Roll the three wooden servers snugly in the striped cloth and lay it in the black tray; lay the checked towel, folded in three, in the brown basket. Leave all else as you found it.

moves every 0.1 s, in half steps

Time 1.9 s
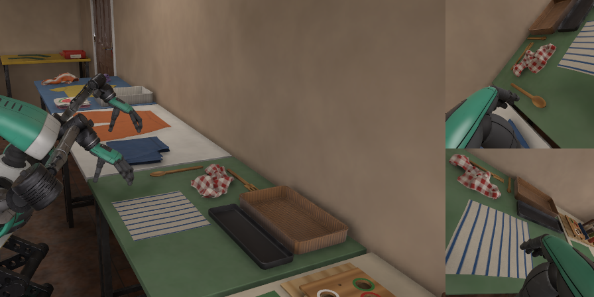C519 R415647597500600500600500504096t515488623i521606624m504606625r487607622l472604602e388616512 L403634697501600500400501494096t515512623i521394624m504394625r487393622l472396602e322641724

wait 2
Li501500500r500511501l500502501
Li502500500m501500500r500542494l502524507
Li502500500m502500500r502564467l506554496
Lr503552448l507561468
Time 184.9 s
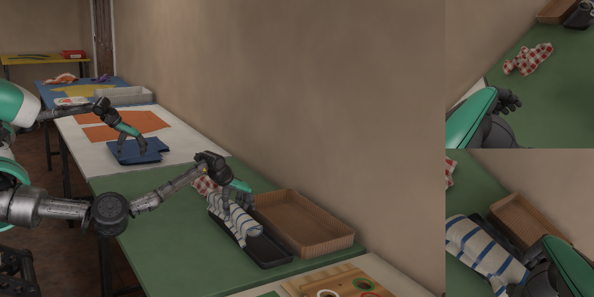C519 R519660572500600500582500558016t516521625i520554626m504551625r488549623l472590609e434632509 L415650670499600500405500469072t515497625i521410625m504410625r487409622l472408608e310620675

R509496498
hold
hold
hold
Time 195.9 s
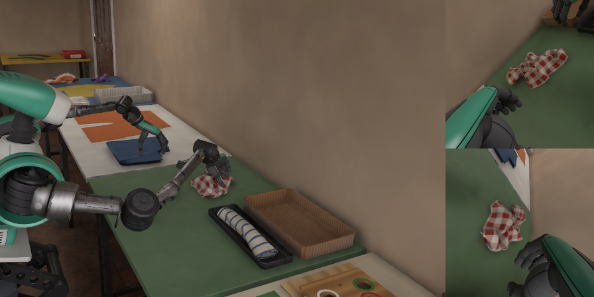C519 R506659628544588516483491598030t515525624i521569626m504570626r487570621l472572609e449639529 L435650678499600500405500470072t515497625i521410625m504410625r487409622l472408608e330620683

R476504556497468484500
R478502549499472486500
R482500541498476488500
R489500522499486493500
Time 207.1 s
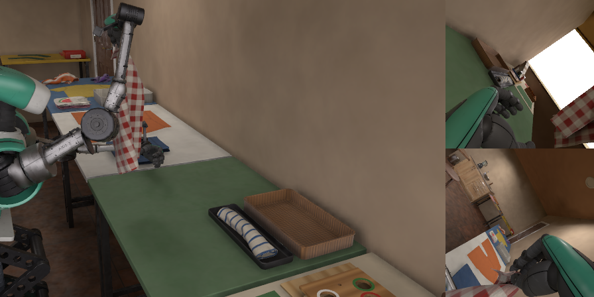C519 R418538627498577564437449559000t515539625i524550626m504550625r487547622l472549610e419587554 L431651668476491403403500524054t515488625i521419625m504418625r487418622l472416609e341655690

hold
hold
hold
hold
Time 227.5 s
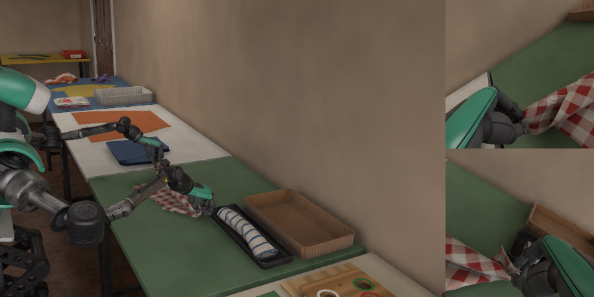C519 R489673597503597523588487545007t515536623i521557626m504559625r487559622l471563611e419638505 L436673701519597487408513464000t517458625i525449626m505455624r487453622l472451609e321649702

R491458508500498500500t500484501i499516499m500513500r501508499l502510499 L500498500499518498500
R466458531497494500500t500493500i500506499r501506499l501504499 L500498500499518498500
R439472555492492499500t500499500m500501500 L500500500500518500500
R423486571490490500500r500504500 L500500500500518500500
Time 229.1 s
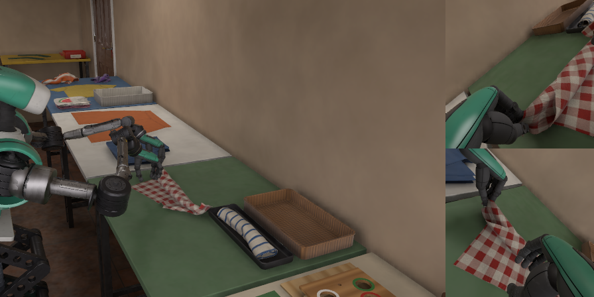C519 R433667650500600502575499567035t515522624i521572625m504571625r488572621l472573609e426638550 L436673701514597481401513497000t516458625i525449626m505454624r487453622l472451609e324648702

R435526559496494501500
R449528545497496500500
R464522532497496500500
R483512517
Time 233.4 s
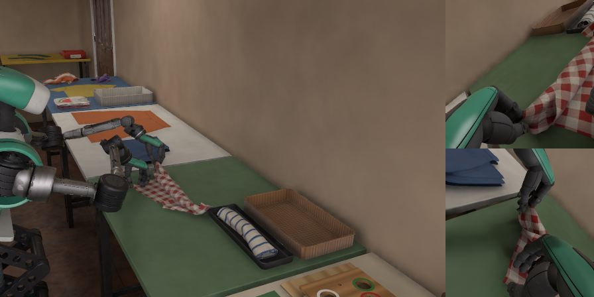C519 R421681665500600502573499569022t515524625i521562625m504561625r488562622l472563609e420644565 L436673701514597481401514497000t516458625i525449626m505454624r487453622l472451609e324648702

R505512503500500497500t500507500i500495500m500495500r500495500l500495500
R507510505t500509499i500495500m500495500r500495500l500495500
R507510505t500511499i500494500m500495500r500495500l500495500
R508510504502502499500t500511499i500494500m500495500r500495500l500495500
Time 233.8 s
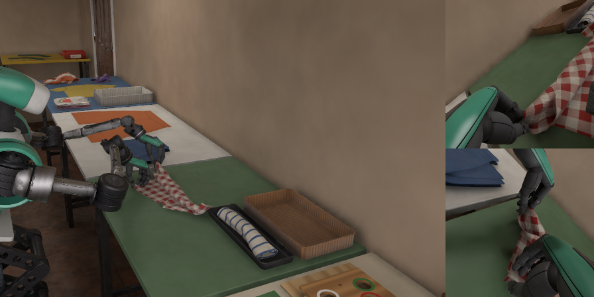C519 R422681666501600502572498569012t514528625i521555626m504555625r487556622l472557609e420644565 L436673701514597481401514497000t516458625i525449626m505454624r487453622l472451609e324648702

Ri500494500m500495500r500495500l500495500
R503510500t501509499i500494499m500495500r500495500l500495500
Rt500509499i500494498m500495500r500495500l500495500
Rm500495500r500495500l500496500
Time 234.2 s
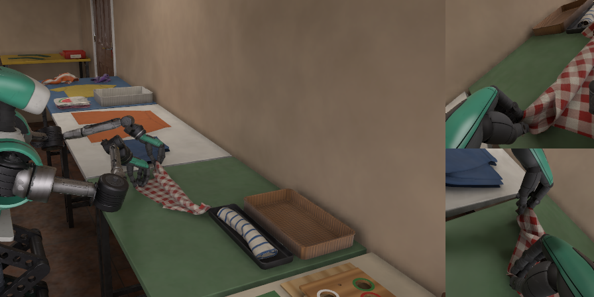C519 R423681666502600502573497569001t514534625i521549625m504550626r487550622l472551609e420644565 L436673701514597481401514497000t516458625i525449626m505454624r487453622l472451609e324648702

Rt501508499
Rt501508498i499499500m500498499
Rt502519494i499494498m500496497
Rt503528489i498488495m500493496
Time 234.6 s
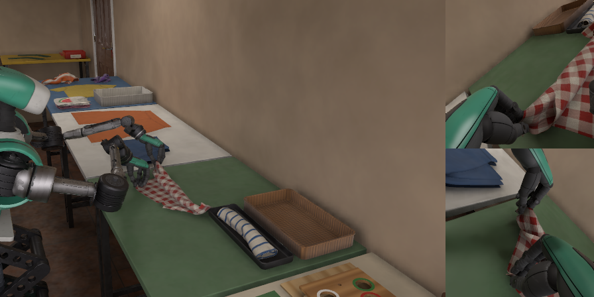C519 R423681666502600502573497569000t514535625i521549625m504549626r487547622l472549609e420644565 L436673701514597481401514497000t516458625i525449626m505454624r487453622l472451609e324648702

Rt504530488i499486494m501492496
hold
hold
Rt504529487
R502504499
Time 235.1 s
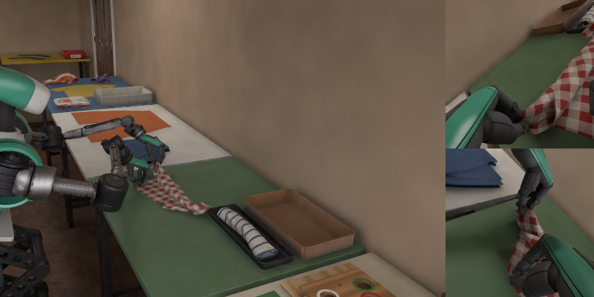C519 R423681666502600503573497568000t515536625i517548625m505549626r487547622l472549609e420644565 L436673701514597481401514497000t516458625i525449626m505454624r487453622l472451609e324648702

R502490499
R500478500
R500472500
R498478501m499491495
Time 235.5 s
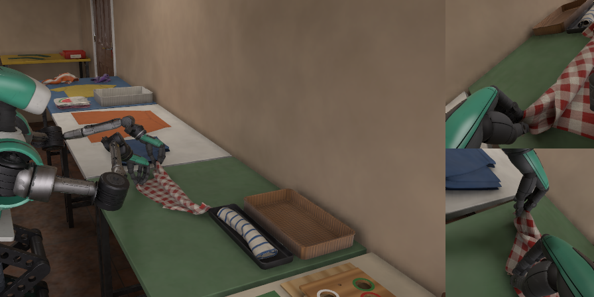C519 R423678666502600502573497568000t515536625i517548625m505549626r487547622l472549609e421643565 L436673701514597481401513497000t516458625i525449626m505454624r487453622l472451609e324648702

R499488498
hold
R500500500
Rt503529488
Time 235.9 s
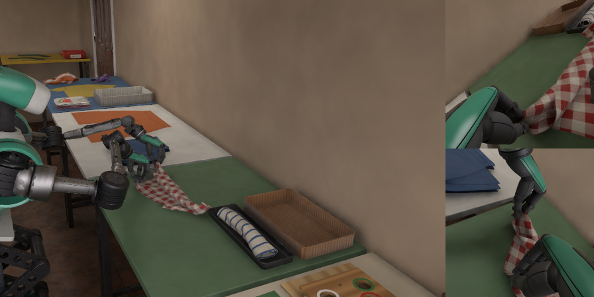C519 R423676666502600502573497568000t515536625i517548625m503547625r487547622l472549609e421642565 L436673701514597481401513497000t516458625i525449626m505454624r487453622l472451609e324648702

R501492489 L496492493501498502500
R506478466501502502500 L489478480500494503500e491486508
R513460443505504503500 L485462466500490503500
R516448422507506505500 L480448457498488504500
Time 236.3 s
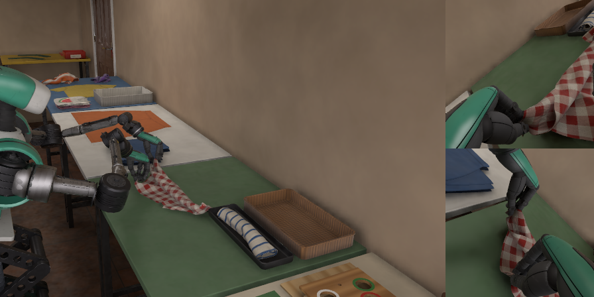C519 R424671658501600505574496567000t515537625i517549625m503547625r487547622l472549609e423641560 L434667696513597481401512492000t516458625i525449626m505454624r487453622l472451609e322646703

R519442412506508508500e525486420 L477444447497486505500
R522438410506508508500e521482418 L474440446497484505500
R523438411506508508500e514482419 L473440445497484505500
R524436413504508507500e508482421 L471438443498486507500
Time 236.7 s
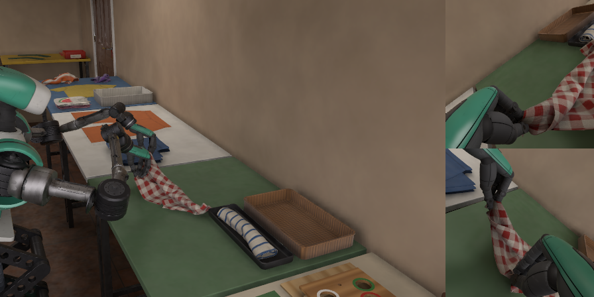C519 R428658640496599510578497562000t515537625i517549625m503547625r487547622l472549609e427639542 L429655685512597481402508480000t516458625i525449626m505454624r487453622l472451609e321643704

R527436413504508507500e503480422 L468438439498486507500
R530436413506508508500e499480423 L465440435497484505500
R531436415506508508500e495478424 L465440435497484505500
R532432419506508508500 L464438431498484507500
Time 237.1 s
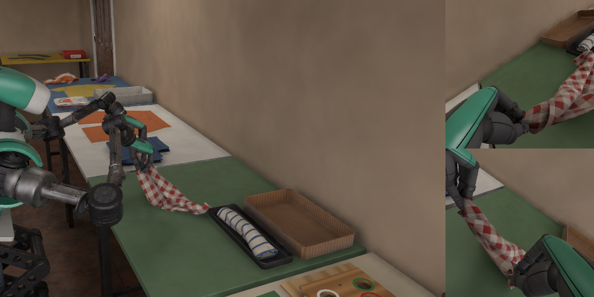C519 R433646625492599515582498558000t515537625i517549625m503547625r487547622l472549609e427635526 L422644673511597480405505470000t516458625i525449626m505455624r487453622l472451609e324638705

R527428423506506508500 L461434431497488505500
R520426427508502509500 L457430432494492505500
R505420434509496511500 L455422442490500503500
R489416442510488512500 L453416453487508500500
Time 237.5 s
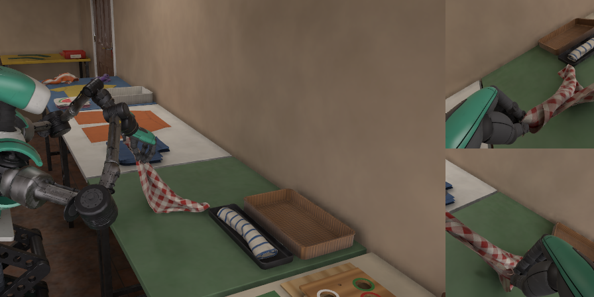C519 R437629608485596522582500557000t515537625i517549625m503547625r487547622l472549609e424630514 L412627658510597476406500465000t517458625i525449626m505455624r487453622l472451609e330633704

R472412450512482511500 L451412463483516498500
R462410456513478513500 L449410469482522497500
R457410460513476513500e496476485 L450408474482524497500
R455412462513476513500i502486494e498476491 L450408474482526497500
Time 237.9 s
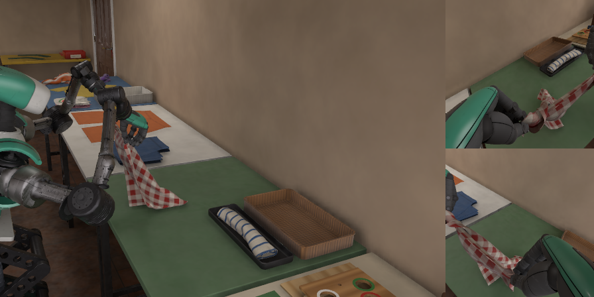C519 R429612600475593527573500568000t515537625i517549625m503547625r487547622l472549609e423626508 L403611652508593465403500477000t516458625i525449626m505454624r487453622l472451609e332628704

R454412463513476515500e501478502 L448410475479526497500
R451412465511474517500e506478511 L446412475477526498500e497464503
R448412465511472517500t503525489 L444412473479528499500e491456505
R446416466512472518500t503522490m501495498 L443414475477528501500
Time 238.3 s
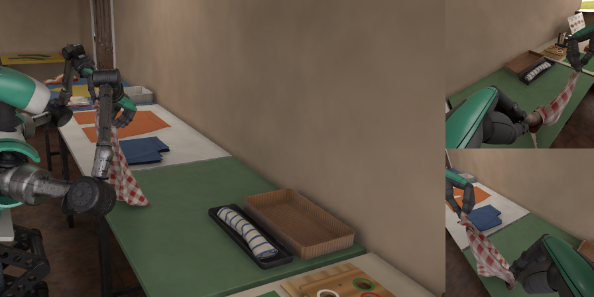C519 R417591592458586529558500582000t515550621i524548625m503545624r487547622l472549609e423621509 L390590645500586449400499498000t516458625i525449626m505454625r487453622l472451609e332620704

R446416466511472520500t503518491 L444416476477528501500
R449422469510474518500 L447420476478526502500
R456432474508476516500 L454430478483522501500
R466448481507482512500 L463448484486518501500
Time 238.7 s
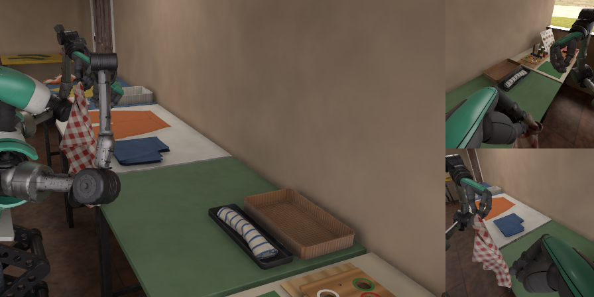C519 R407576586443578527542500591000t514552620i524546624m503545624r487547622l472549609e425616515 L379575640490578439401500516000t516457625i524449626m505453625r487453622l472451609e336614702

R479468487504490507500t501494502i497501500m501504500r500504500l500502500 L478468489490512500500
R491486495501496504500l500504500
Rt501496502m501503500 L499496498
Rt504514493i497488494m501496497
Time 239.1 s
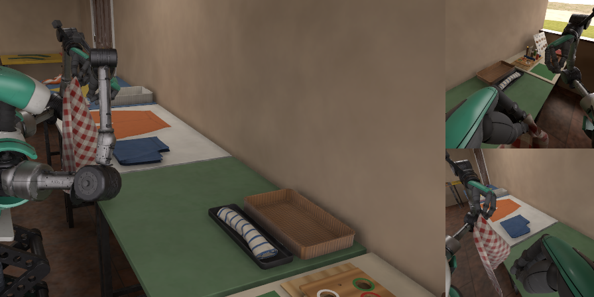C519 R405573585441576526540500592000t514552620i522550625m503548624r487551622l472553609e425614516 L377572639488576436402500519000t516457625i524449626m505453625r487453622l472451609e337613702

Rt502506497i499492497m501498499
Rt501497500i500497499m501500500
Rt500491502i501500501m500501501
Ri500501500
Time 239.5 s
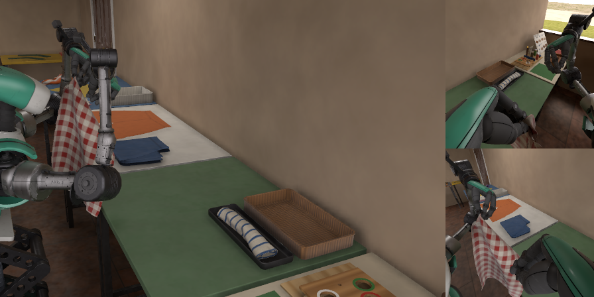C519 R405573585441576526540500592000t514551620i523550626m504548624r487551622l472553609e425614516 L377572639488576436402500519000t516457625i524449626m505453625r487453622l472451609e337613702

Rt498492501
Ri501501500
Rt498493501i501503501
Rt498493501i502504501
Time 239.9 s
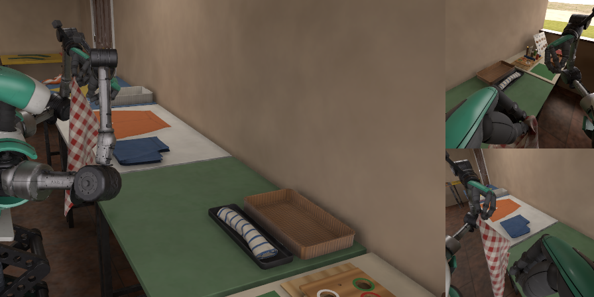C519 R405573585441576526540500592000t514549619i523548625m503547624r487551622l472553609e425614516 L377572639488576436402500519000t516457625i524449626m505453625r487453622l472451609e337613702

Rt497493501m499503502
Ri502504501m499504502
hold
Rt496493501i502506502
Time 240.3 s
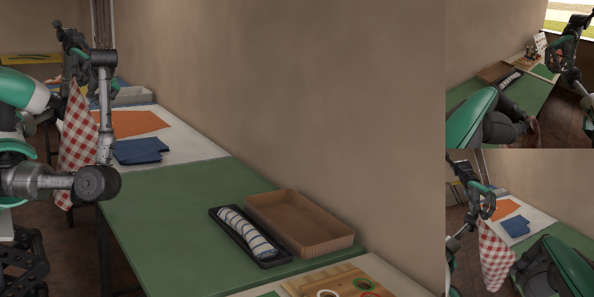C519 R405573585441576526540500592000t514548618i524547625m503547624r487551622l472553609e425614516 L377572639488576436402500519000t516457625i524449626m505453625r487453622l472451609e337613702

Ri502506502
hold
hold
Rt497499500i499498499m500501500
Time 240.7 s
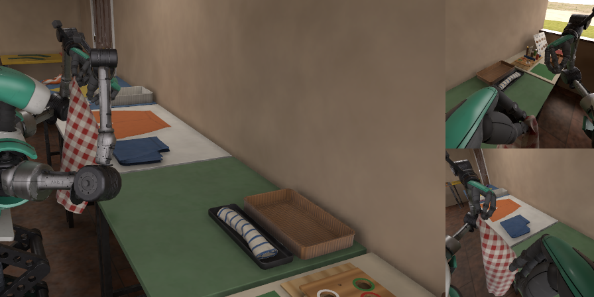C519 R405573585441576526540500592000t511542619i526553627m502551626r487551622l472553609e425614516 L377572639488576436402500519000t516457625i524449626m505453625r487453622l472451609e337613702

Rt500510496i498492497m501497498
Rt501519492i497488496m501494497
Rt501518492i497489496
Rt499485503i499506502m500499500
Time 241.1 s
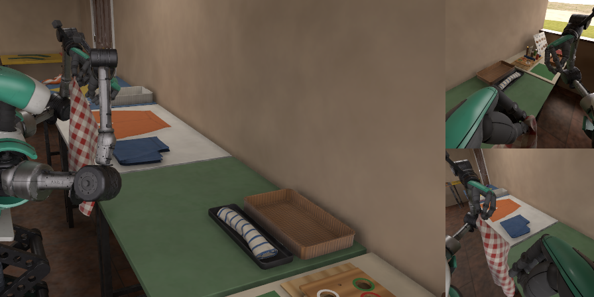C519 R405573585441576526540500592000t511549617i524542623m502553627r487551622l472553609e425614516 L377572639488576436402500519000t516457625i524449626m505453625r487453622l472451609e337613702

Rt498486504
Ri499509503m501498499
Rt501494502
Rt502497502i500503501m501500500
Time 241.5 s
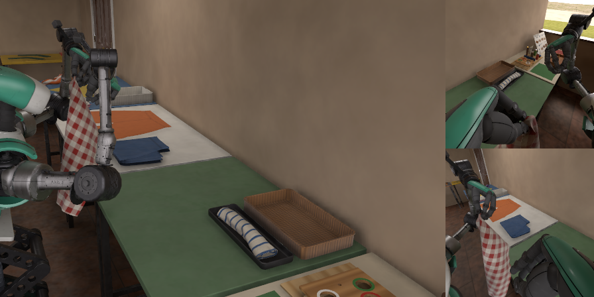C519 R405573585441576526540500592000t509535621i522550625m503551626r487551622l472553609e425614516 L377572639488576436402500519000t516457625i524449626m505453625r487453622l472451609e337613702

Rt503498502
Ri499501500
Rt502502501i499500500
hold
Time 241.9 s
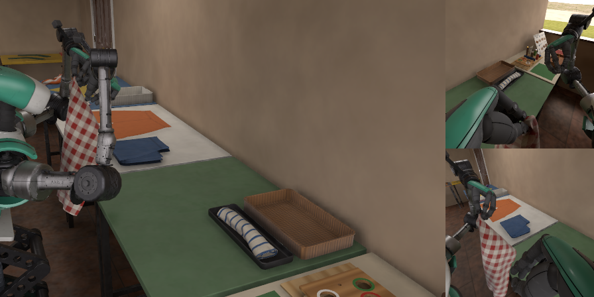C519 R405573585441576526540500592002t512534623i521549625m503551626r487551622l472553609e425614516 L377572639488576436402500519000t516457625i524449626m505453625r487453622l472451609e337613702

Rt502503501
Rt501503500m500499499
Rt501503501
Rt501504501
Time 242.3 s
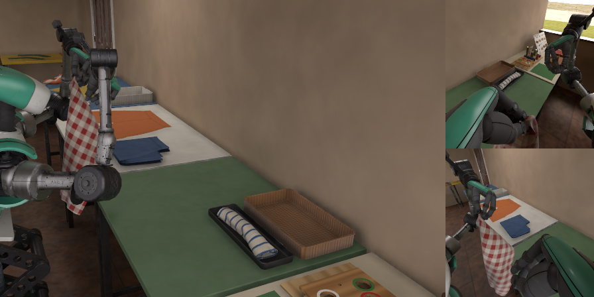C519 R405573585441576526540500592000t514537624i521551626m503550625r487551622l472553609e425614516 L377572639488576436402500519000t516457625i524449626m505453625r487453622l472451609e337613702

Rt501504501
Rt501505500
Rt502507497i499496498m501499499
Rt502512495i499493497m501497499
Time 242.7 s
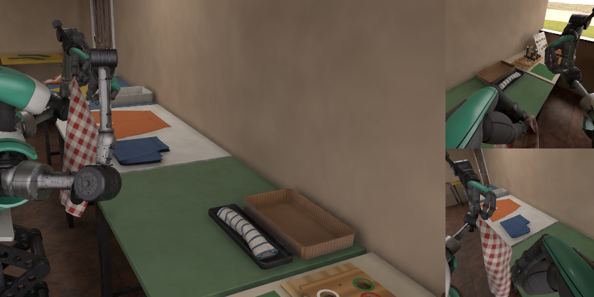C519 R405573585441576526540500592000t515541624i521551626m504550625r487551622l472553609e425614516 L377572639488576436402500519000t516457625i524449626m505453625r487453622l472451609e337613702

Rt503520492i499488495m501495498
Rt502513496i499492497m500497499
Rt501503499i499497499m500499500
Rt500500499i499498499m500500499
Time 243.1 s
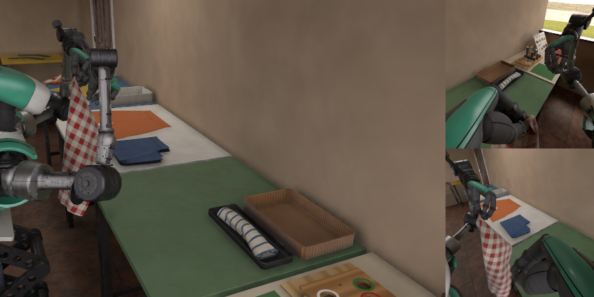C519 R405573585441576526540500592000t514542624i521551626m504550625r487551622l472553609e425614516 L377572639488576436402500519000t516457625i524449626m505453625r487453622l472451609e337613702

hold
Rm500499500
Rm500499500
hold
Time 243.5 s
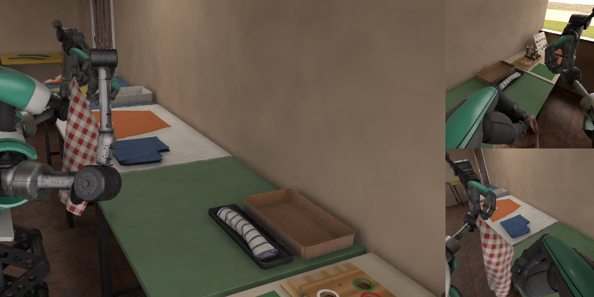C519 R405573585441576526540500592000t514541623i522551625m504549625r487551622l472553609e425614516 L377572639488576436402500519000t516457625i524449626m505453625r487453622l472451609e337613702

hold
hold
hold
hold
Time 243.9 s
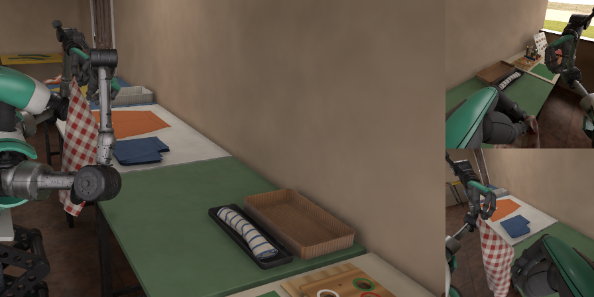C519 R405573585441576526540500592000t514541623i522551625m504549625r487551622l472553609e425614516 L377572639488576436402500519000t516457625i524449626m505453625r487453622l472451609e337613702

hold
hold
Rt501503500i499497499
hold
